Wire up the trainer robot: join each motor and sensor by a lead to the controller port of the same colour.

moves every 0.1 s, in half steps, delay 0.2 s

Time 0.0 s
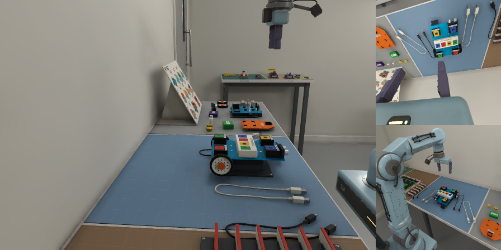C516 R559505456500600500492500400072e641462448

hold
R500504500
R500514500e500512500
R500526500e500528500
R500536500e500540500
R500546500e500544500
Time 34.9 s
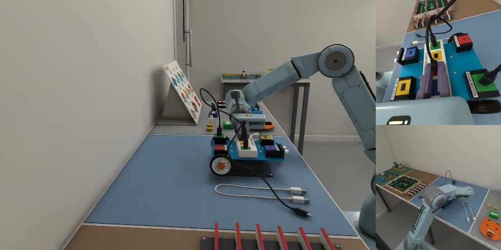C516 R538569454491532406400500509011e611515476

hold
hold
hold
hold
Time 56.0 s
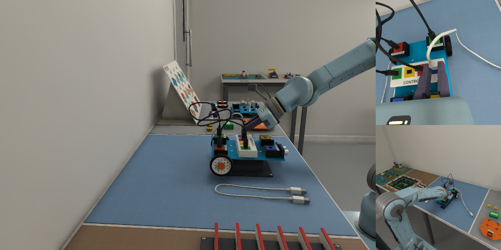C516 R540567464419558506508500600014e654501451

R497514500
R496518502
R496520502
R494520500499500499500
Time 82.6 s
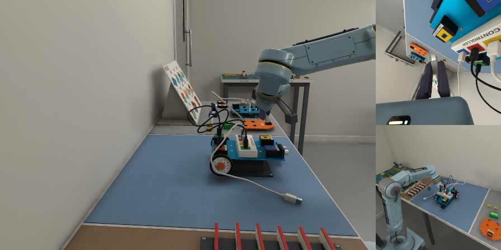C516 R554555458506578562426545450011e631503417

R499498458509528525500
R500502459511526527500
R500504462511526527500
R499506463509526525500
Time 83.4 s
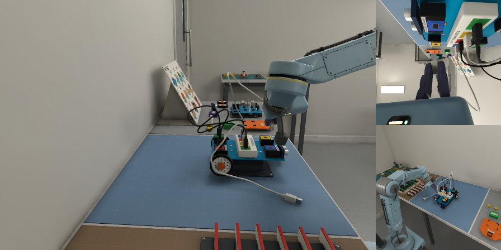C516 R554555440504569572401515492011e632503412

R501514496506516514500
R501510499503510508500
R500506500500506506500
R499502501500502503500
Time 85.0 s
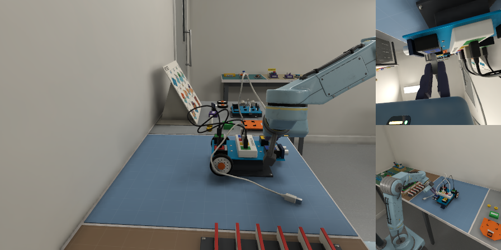C516 R553566438506564576400500508011e626504413

R500518500
R500520503
R500520506
R500524506
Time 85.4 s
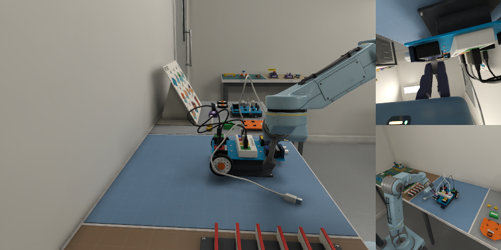C516 R554568438506564577400500508011e625504414

R500522508
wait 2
R500508503
R500500500
hold
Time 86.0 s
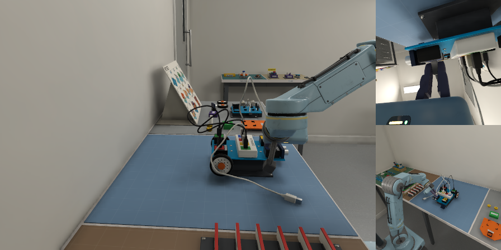C516 R554569438506564577400500508011e625505414

R500498500
hold
hold
R497500500500500500510e497500509
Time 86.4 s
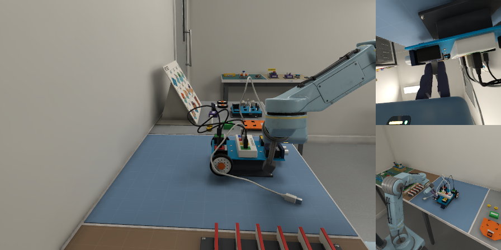C516 R554569438506564576400500508011e625505414

R496502502501500501505
hold
hold
R499500499
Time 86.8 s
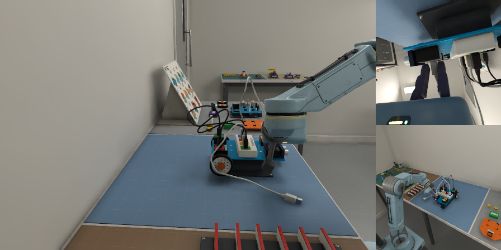C516 R553570438506564577400499509016e624505415

hold
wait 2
R500484489496498499500
R498470476493496496500
R496472466487490493500
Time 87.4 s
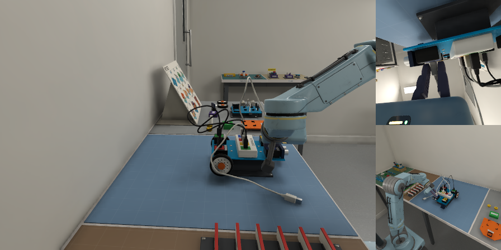C516 R553569438506564576400500508016e624505415

R493484463477486489500
R492494465471484487500
R491502466470482485500
R495506468470482485500
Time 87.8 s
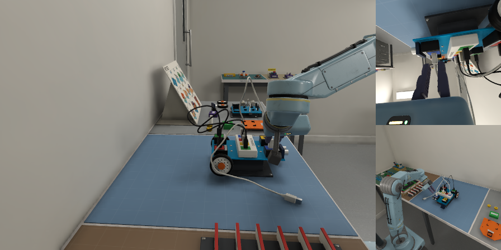C516 R552564431504574568400506500016e627504413

R495508470471482487507
R495510470470482485500
R494512472470482485500
R494512472470482485500
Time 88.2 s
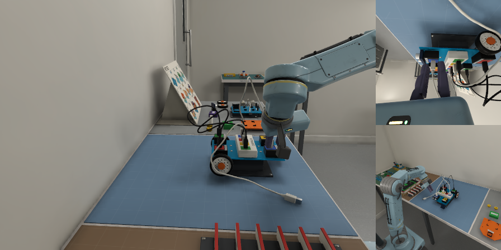C516 R550566423505588548403516482023e626504414

R495514473470482485500
R496514475471482487500
R497514477470482485500e484508526
R498514482470482485500
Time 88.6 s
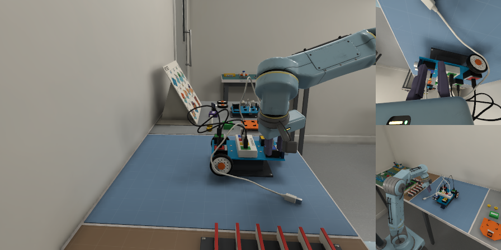C516 R549568417510595530408520466023e624505416

R500514486470482485500
R501512484470480485500
R501510484471482487500
R500510486471482487500
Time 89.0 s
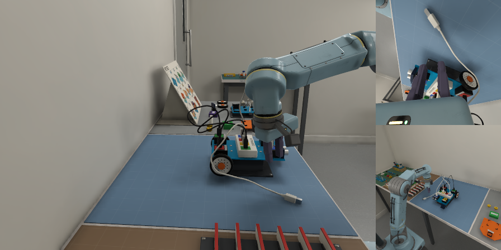C516 R549571413519598507418520447023e619507423

R501512487470482485500
R501514484470482485500
R502514483470482485500
R504518482470482485500
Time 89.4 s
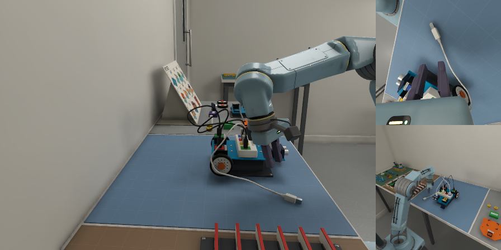C516 R549573410528596491426515434023e615510428

R505520480470482485500e467526538
R507522481471482487500
R508520488476486488500
R510514490484490491500
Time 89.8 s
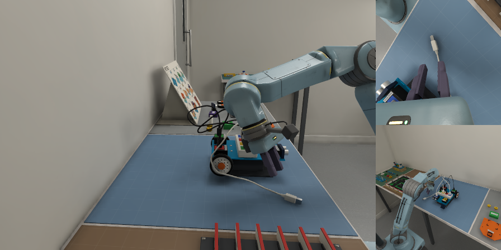C516 R550577406540588475438506422023e609514435

R507510493491494495500
R504506496494496497500
R501504499496498499500
hold
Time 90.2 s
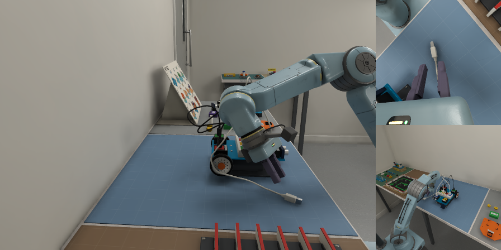C516 R552580404547582468444500417023e605518439

hold
hold
R507510498503500503500
R515522495504500507500
R521530492506500508500
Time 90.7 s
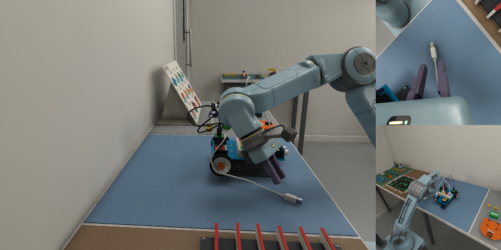C516 R552580404548582467444500417023e605518440

R522534491506498508500
R519532488
R515526490501500501500
R511516494
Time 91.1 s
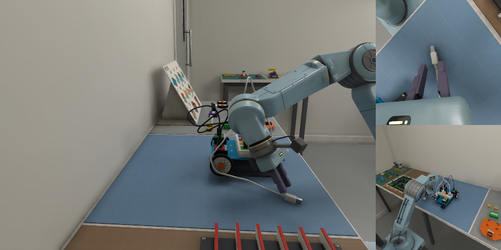C516 R556587402543585471445500417023e609515437

R507508496
R503504497
hold
hold
